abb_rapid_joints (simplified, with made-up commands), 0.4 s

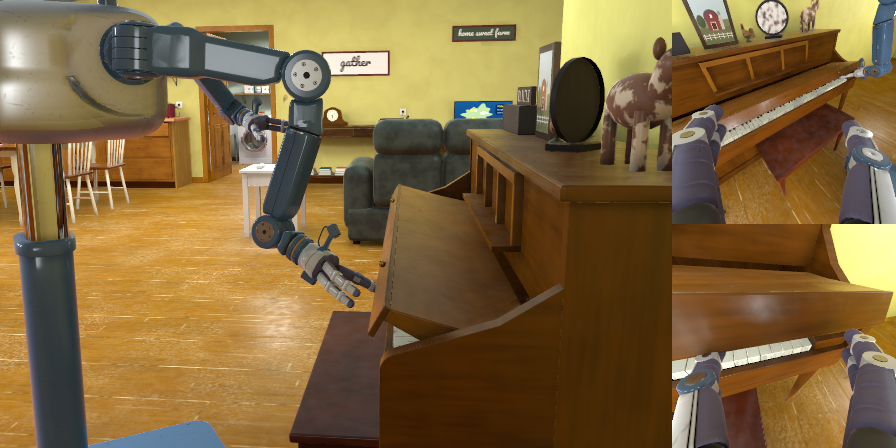R joints 87 25 105 -150 -80 -91, 423 -519 811, 47 -78 -42, -78 -59 21, 126, tips 0 -75 145, 12 74 147, -12 74 147. L joints 116 43 68 53 -78 -53, 618 333 1066, 34 -89 -29, -94 -32 -12, 126, tips 0 75 145, 12 -74 147, -12 -74 147. Torso joints 811. Camera -166 -1504 1181, 46 86 -20, 88 -47 -1
T_ROB_R: MoveAbsJ [86.7,24.6,104.8,-149.6,-80.1,-91.4], v10, fine, tool0;
T_ROB_R: g_MoveTo 126.1;
T_ROB_R: Set_thumb [0.0,-75.3,145.4];
T_ROB_R: Set_index [11.5,73.7,146.7];
T_ROB_R: Set_middle [-11.5,73.7,146.7];
T_ROB_L: MoveAbsJ [116.3,42.7,68.3,52.9,-78.2,-52.6], v10, fine, tool0;
T_ROB_L: g_MoveTo 126.1;
T_ROB_L: Set_thumb [0.0,75.1,145.4];
T_ROB_L: Set_index [11.5,-74.1,146.5];
T_ROB_L: Set_middle [-11.5,-74.1,146.5];
Set_torso [811.0];

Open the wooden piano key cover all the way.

T_ROB_R: MoveAbsJ [105.8,37.1,114.6,-153.5,-75.8,-106.0], v200, fine, tool0;
T_ROB_R: Set_thumb [0.0,-74.9,145.6];
T_ROB_R: Set_index [11.5,73.6,146.8];
T_ROB_R: Set_middle [-11.5,73.6,146.8];
T_ROB_L: MoveAbsJ [115.8,42.3,67.8,53.3,-78.4,-52.6], v10, fine, tool0;
